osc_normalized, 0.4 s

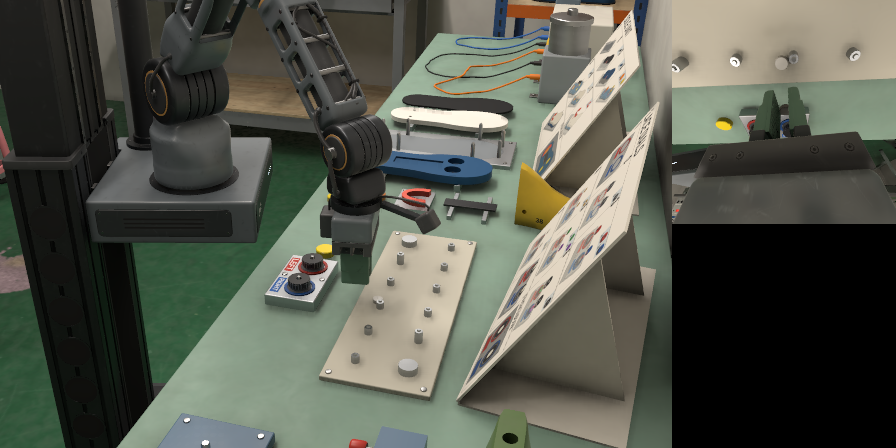R 349 -333 905, 1 0 -100, -14 -99 0, 14. Base. Camera 344 -1276 1469, -2 89 -46, 100 2 -1

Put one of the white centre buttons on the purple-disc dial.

[-0.380, 0.052, 0.005, -0.001, 0.002, -0.190, 0.83, 0.000, 0.000, 0.000]
